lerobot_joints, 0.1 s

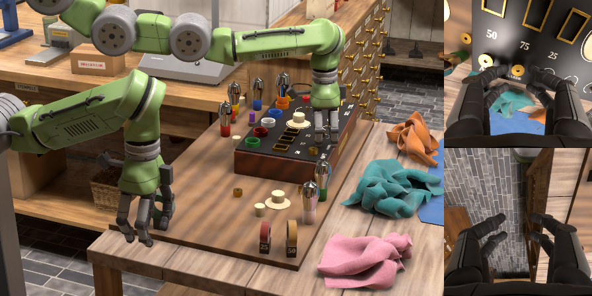R joints -2 -16 94 36 117 151 30, 503 -179 152, 0 0 -100, 0 100 0, 40, tips 18 -28 146, 18 28 146, -18 28 146, -18 -28 146. L joints 21 53 19 24 37 -113 -55, 674 420 106, 7 2 -100, -31 95 0, 31, tips 18 24 146, 18 -23 146, -18 -23 147, -18 23 146. Torso joints 739. Base. Camera 1036 -1121 821, -34 84 -43, 93 38 0
{"right_j1.pos": -2.4, "right_j2.pos": -15.6, "right_j3.pos": 93.7, "right_j4.pos": 35.9, "right_j5.pos": 117.4, "right_j6.pos": 150.9, "right_j7.pos": 29.8, "right_grip.pos": 31, "right_thumb_x.pos": 18.4, "right_thumb_y.pos": -27.8, "right_thumb_z.pos": 146.2, "right_index_x.pos": 18.4, "right_index_y.pos": 27.9, "right_index_z.pos": 146.5, "right_middle_x.pos": -18.4, "right_middle_y.pos": 28.2, "right_middle_z.pos": 146.3, "right_ring_x.pos": -18.4, "right_ring_y.pos": -28.2, "right_ring_z.pos": 146.4, "left_j1.pos": 20.7, "left_j2.pos": 53.3, "left_j3.pos": 19.4, "left_j4.pos": 24.1, "left_j5.pos": 37.4, "left_j6.pos": -113.2, "left_j7.pos": -55.2, "left_grip.pos": 25, "left_thumb_x.pos": 18.2, "left_thumb_y.pos": 23.6, "left_thumb_z.pos": 146.4, "left_index_x.pos": 18.4, "left_index_y.pos": -23.4, "left_index_z.pos": 146.1, "left_middle_x.pos": -18.4, "left_middle_y.pos": -23.1, "left_middle_z.pos": 146.7, "left_ring_x.pos": -18.4, "left_ring_y.pos": 23.5, "left_ring_z.pos": 146.4, "t1.pos": 739.4, "forward.pos": 0.0, "left.pos": 0.0, "turn_left.pos": 0.0}

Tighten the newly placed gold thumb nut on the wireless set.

{"right_j1.pos": -2.4, "right_j2.pos": -15.7, "right_j3.pos": 93.7, "right_j4.pos": 35.9, "right_j5.pos": 117.4, "right_j6.pos": 150.9, "right_j7.pos": 29.8, "right_grip.pos": 32, "right_thumb_x.pos": 18.4, "right_thumb_y.pos": -28.1, "right_thumb_z.pos": 146.3, "right_index_x.pos": 18.4, "right_index_y.pos": 28.2, "right_index_z.pos": 146.5, "right_middle_x.pos": -18.4, "right_middle_y.pos": 28.5, "right_middle_z.pos": 146.5, "right_ring_x.pos": -18.4, "right_ring_y.pos": -28.5, "right_ring_z.pos": 146.5, "left_j1.pos": 20.6, "left_j2.pos": 52.5, "left_j3.pos": 23.2, "left_j4.pos": 19.6, "left_j5.pos": 34.5, "left_j6.pos": -111.6, "left_j7.pos": -26.1, "left_grip.pos": 25, "left_thumb_x.pos": 18.2, "left_thumb_y.pos": 23.7, "left_thumb_z.pos": 146.3, "left_index_x.pos": 18.4, "left_index_y.pos": -24.0, "left_index_z.pos": 146.0, "left_middle_x.pos": -18.4, "left_middle_y.pos": -23.2, "left_middle_z.pos": 146.6, "left_ring_x.pos": -18.4, "left_ring_y.pos": 22.7, "left_ring_z.pos": 146.5, "t1.pos": 739.4, "forward.pos": 0.0, "left.pos": 0.0, "turn_left.pos": 0.0}
